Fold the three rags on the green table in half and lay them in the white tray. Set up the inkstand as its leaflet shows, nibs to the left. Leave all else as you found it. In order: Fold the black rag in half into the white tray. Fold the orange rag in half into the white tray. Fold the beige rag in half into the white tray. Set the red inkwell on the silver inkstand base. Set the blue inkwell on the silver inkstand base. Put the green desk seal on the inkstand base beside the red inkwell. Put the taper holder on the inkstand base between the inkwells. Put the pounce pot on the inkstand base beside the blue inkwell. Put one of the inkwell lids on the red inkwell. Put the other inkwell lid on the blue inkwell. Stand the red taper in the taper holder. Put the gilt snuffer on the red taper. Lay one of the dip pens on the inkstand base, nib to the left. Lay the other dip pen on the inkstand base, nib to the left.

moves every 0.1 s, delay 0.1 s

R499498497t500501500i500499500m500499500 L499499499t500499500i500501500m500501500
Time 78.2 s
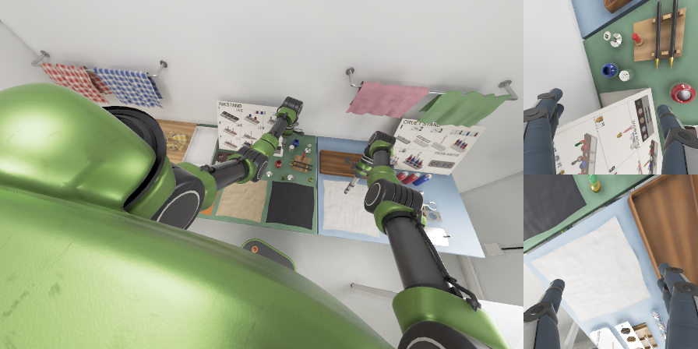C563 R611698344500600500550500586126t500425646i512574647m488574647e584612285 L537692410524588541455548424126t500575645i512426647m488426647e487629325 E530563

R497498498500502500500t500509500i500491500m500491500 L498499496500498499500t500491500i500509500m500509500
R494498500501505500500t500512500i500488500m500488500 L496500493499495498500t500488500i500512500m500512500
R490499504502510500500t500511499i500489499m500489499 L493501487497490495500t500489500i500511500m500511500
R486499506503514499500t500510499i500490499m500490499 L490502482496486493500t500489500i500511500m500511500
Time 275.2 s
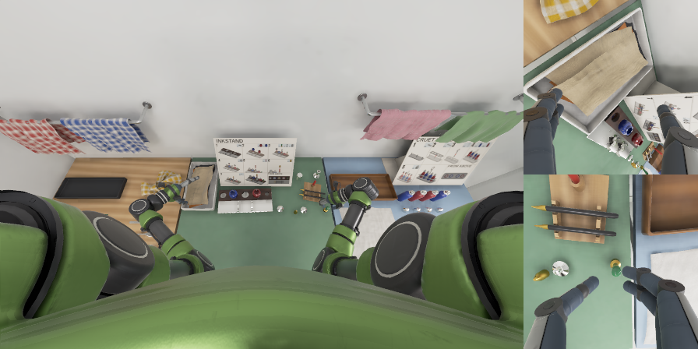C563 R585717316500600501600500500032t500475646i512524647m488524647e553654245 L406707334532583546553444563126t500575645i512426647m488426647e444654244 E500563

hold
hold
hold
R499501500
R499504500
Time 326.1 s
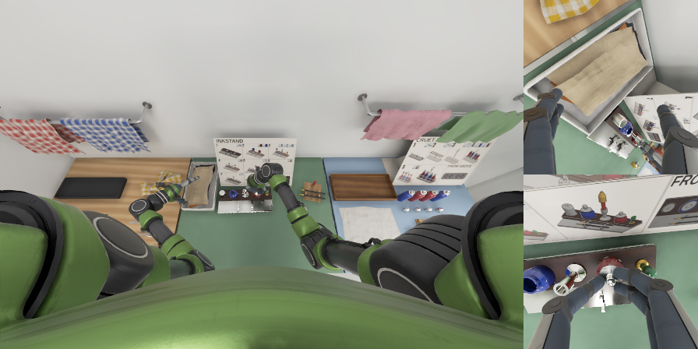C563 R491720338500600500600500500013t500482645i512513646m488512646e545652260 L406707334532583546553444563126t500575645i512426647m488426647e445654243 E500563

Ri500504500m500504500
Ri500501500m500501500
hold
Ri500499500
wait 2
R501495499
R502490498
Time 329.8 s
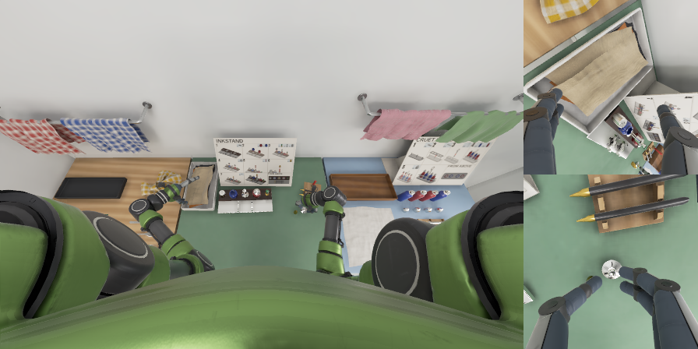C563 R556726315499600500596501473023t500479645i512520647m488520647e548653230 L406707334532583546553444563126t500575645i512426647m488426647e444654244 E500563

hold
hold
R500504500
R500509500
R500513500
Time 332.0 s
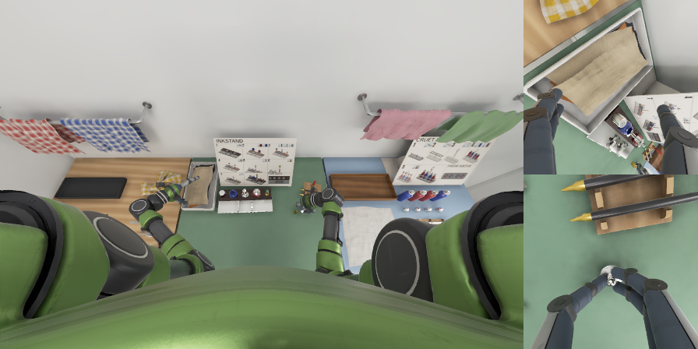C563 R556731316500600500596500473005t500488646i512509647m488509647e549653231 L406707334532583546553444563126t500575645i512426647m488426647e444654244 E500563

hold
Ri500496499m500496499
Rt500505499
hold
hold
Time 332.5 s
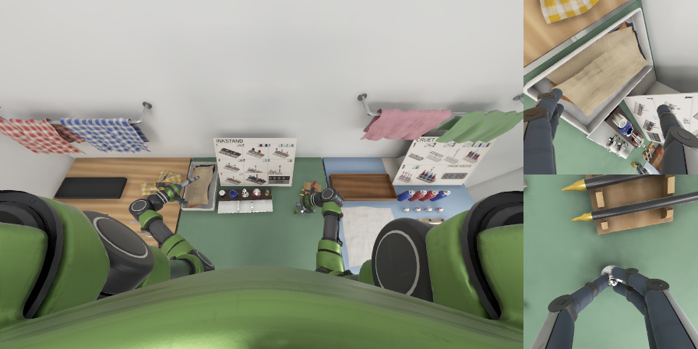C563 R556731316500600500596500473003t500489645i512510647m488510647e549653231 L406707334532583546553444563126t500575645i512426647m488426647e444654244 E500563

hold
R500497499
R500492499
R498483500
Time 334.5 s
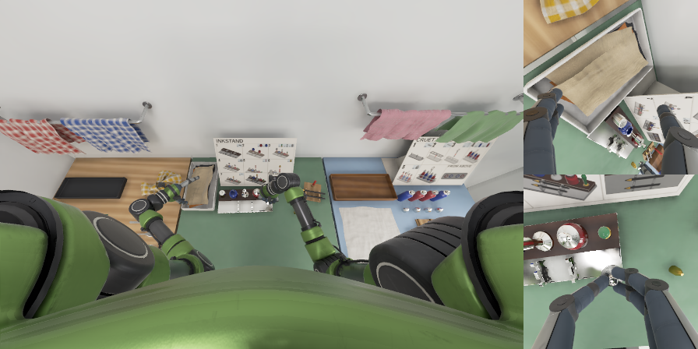C563 R504713323500600500600500499003t500489646i512510647m488510647e554654242 L406707334532583546553444563126t500575645i512426647m488426647e444654244 E500563

R445497504
R445497505
R446497505
R450497509
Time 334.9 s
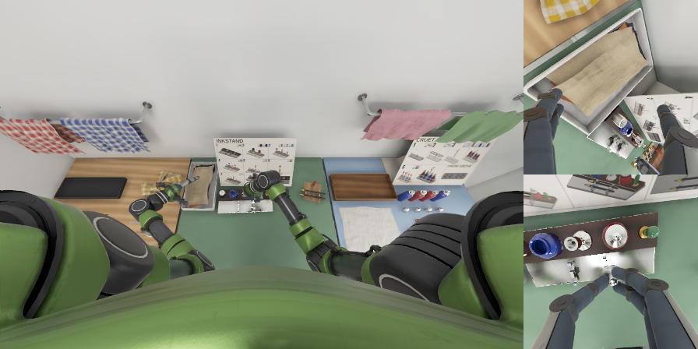C563 R485713324500600500600500499003t500489646i512510647m488510647e549654251 L406707334532583546553444563126t500575645i512426647m488426647e444654244 E500563

R455497512
R460498516
R463499518
R468500519
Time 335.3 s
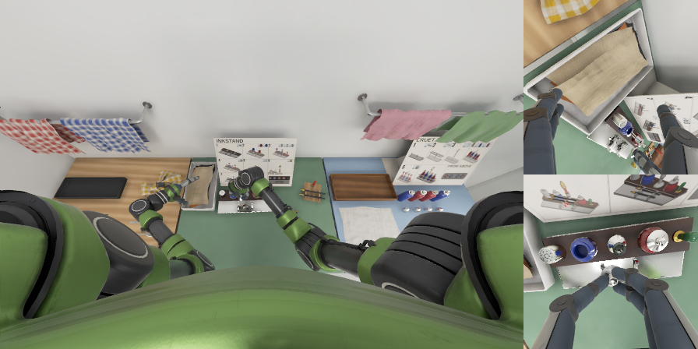C563 R469712328500600500600500499003t500489646i512510647m488510647e540652261 L406707334532583546553444563126t500575645i512426647m488426647e445654243 E500563

R474501518
R483504516
R491507512501500500500
R497509507
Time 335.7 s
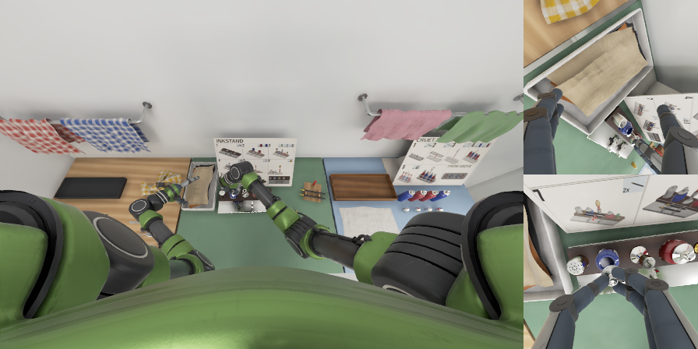C563 R459713335499600500600501499003t500489646i512510647m488510647e532648269 L406707334532583546553444563126t500575645i512426647m488426647e445654243 E500563

R500508503
R500505500
hold
hold
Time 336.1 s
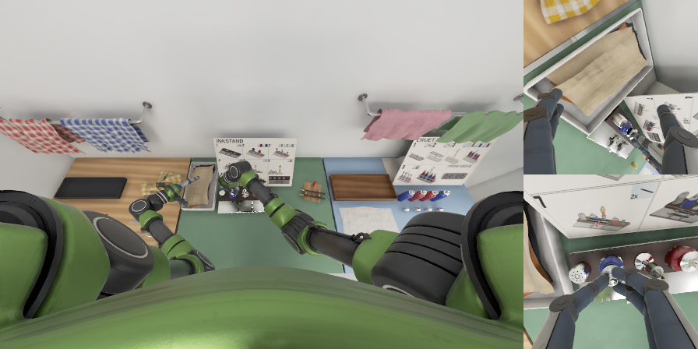C563 R458716337500600500600500499003t500489646i512510647m488510647e531647271 L406707334532583546553444563126t500575645i512426647m488426647e445654243 E500563

hold
R501500499
R501501499
R501503499
R501504499
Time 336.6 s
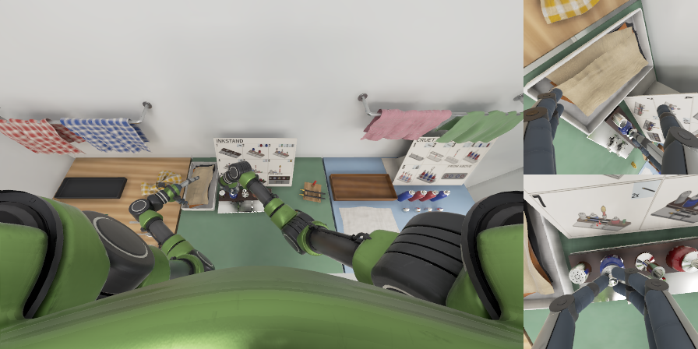C563 R458716337500600500600500499003t500489646i512510647m488510647e531647271 L406707334532583546553444563126t500575645i512426647m488426647e445654243 E500563

R501505499
R501505499
R501504499
R501504499
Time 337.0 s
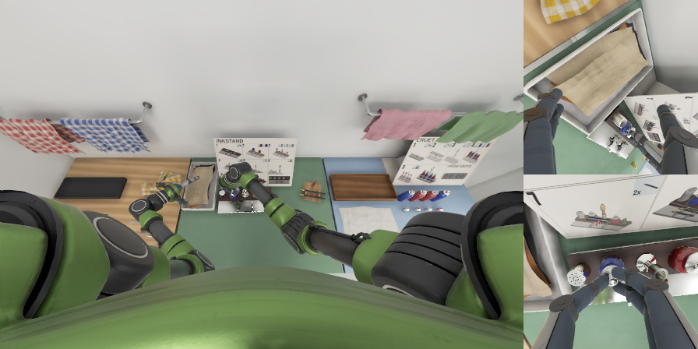C563 R458718337500600500600500499003t500489646i512510647m488510647e530647271 L406707334532583546553444563126t500575645i512426647m488426647e445654243 E500563

R501504499
hold
hold
R501501499
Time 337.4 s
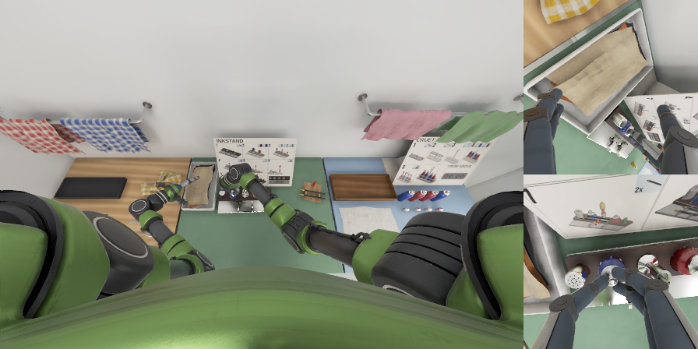C563 R458719337500600500600500499003t500489646i512510647m488510647e530647271 L406707334532583546553444563126t500575645i512426647m488426647e445654243 E500563

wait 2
R501500499t500504498m500497499
Rt500501500i500499500m500499500
Rt500499500i500501500m500501500
Rt500498500i500503500m500502500
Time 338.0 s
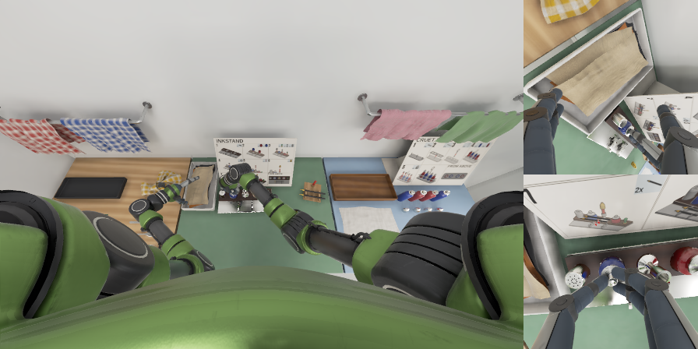C563 R457719337500600500600500499004t500488646i512510647m488510647e530647272 L406707334532583546553444563126t500575645i512426647m488426647e445654243 E500563

Rt500497500i500504500m500504500
R501499499t500496500i500505500m500505500
Rt500493500i500508500m500509500
Ri500506500m500506500
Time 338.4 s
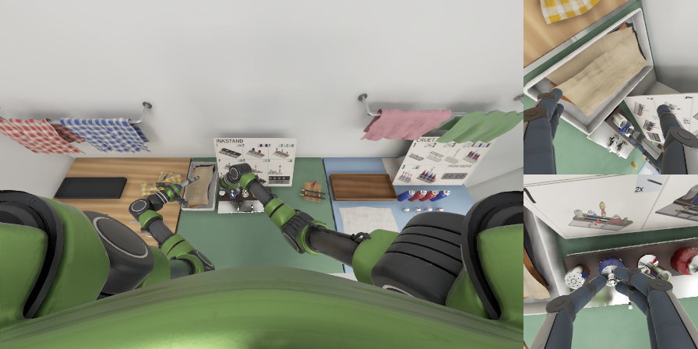C563 R458720337500600500600500499012t500485646i512514647m488514647e530647272 L406707334532583546553444563126t500575645i512426647m488426647e445654243 E500563

Rt500497499i500503500m500503500
hold
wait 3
R501495499
R502490499
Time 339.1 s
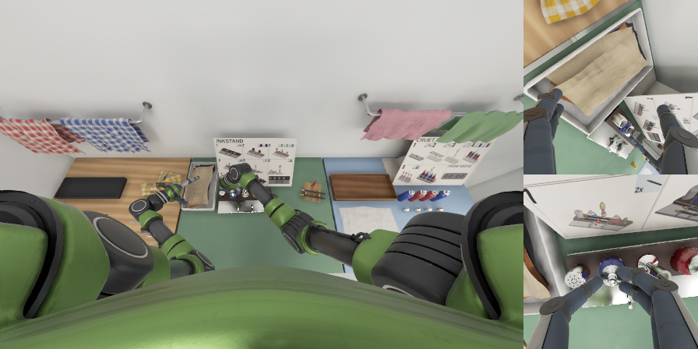C563 R458719337500600500600500499020t500481645i512518647m488518647e530647271 L406707334532583546553444563126t500575645i512426647m488426647e445654243 E500563

R507483498
R511480497
R511484497
hold
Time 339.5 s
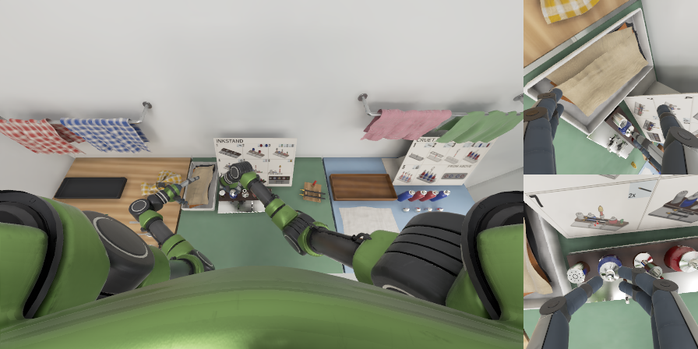C563 R459715337500600501600500499020t500481645i512518647m488518647e532648270 L406707334532583546553444563126t500575645i512426647m488426647e445654243 E500563

hold
hold
hold
R517495498t500498500i500502500m500502500
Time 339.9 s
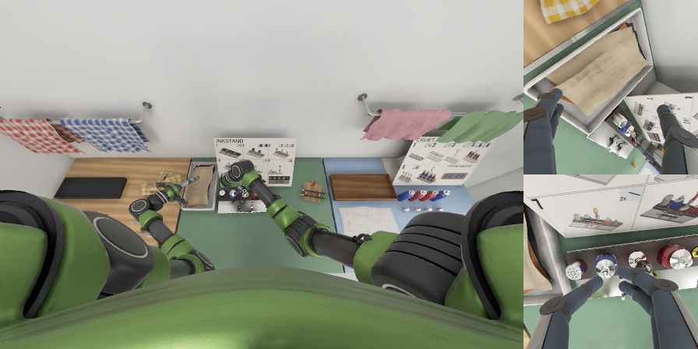C563 R460713337500600500600500499020t500481645i512518647m488518647e533648269 L406707334532583546553444563126t500575645i512426647m488426647e445654243 E500563

R535492496
R552492496
R560495498
R563498500
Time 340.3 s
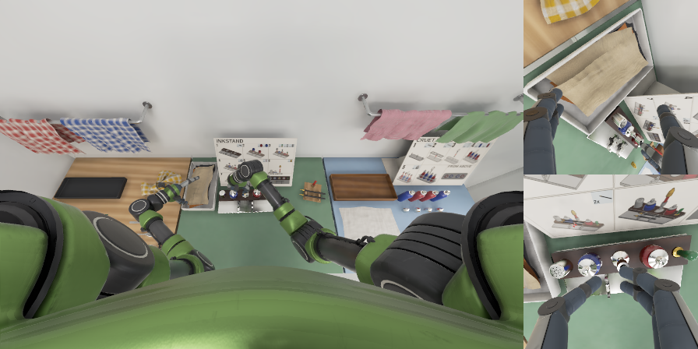C563 R472711336499600501600501499024t500479645i512520647m488520647e538651265 L406707334532583546553444563126t500575645i512426647m488426647e445654243 E500563

R564499501
R564500501
R564500501
R563500501
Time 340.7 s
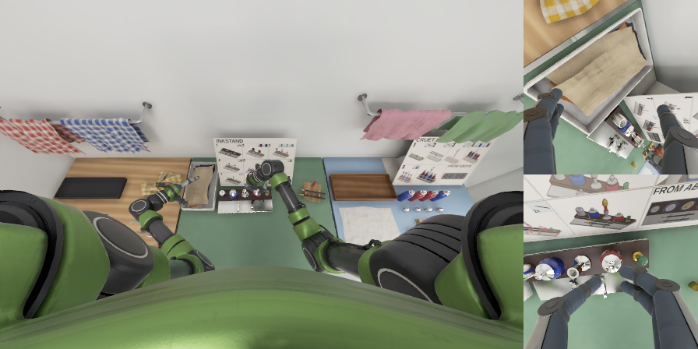C563 R493711336499600501600501499024t500479645i512520647m488520647e546653258 L406707334532583546553444563126t500575645i512426647m488426647e444654243 E500563

R563499501
R564499501
R564500501
R562500503
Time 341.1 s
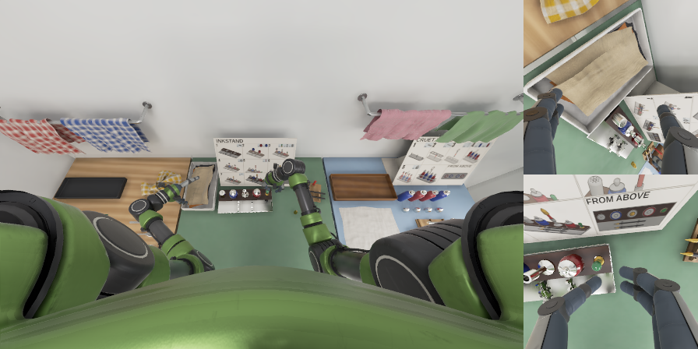C563 R515711337499600501600501499024t500479645i512520647m488520647e551654252 L406707334532583546553444563126t500575645i512426647m488426647e444654244 E500563

R560500505
R558501509500500498500
R556501511
R555501513500500497500
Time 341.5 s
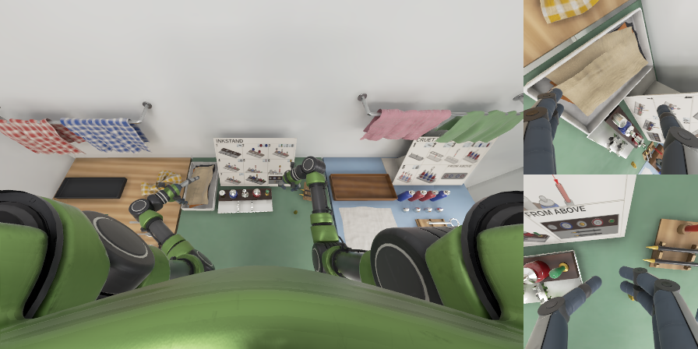C563 R535711339499600501600501499024t500479645i512520647m488520647e553654252 L406707334532583546553444563126t500575645i512426647m488426647e444654244 E500563

R555501514
R555501514500500497500
R554501514
R550502514
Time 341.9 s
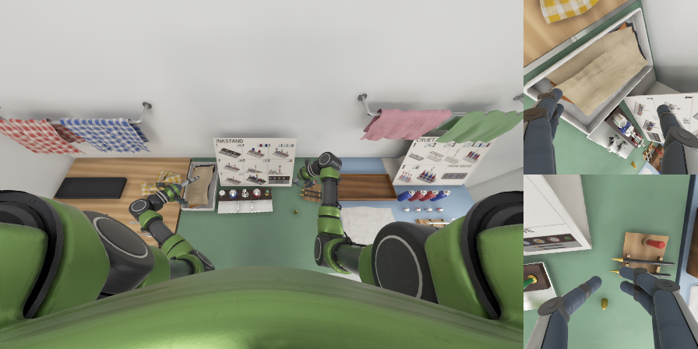C563 R554712344502600501600498499024t500479645i512520647m488520647e555653257 L406707334532583546553444563126t500575645i512426647m488426647e444654243 E500563

R545504515500500498500
R537506517
R529508517
R518510512
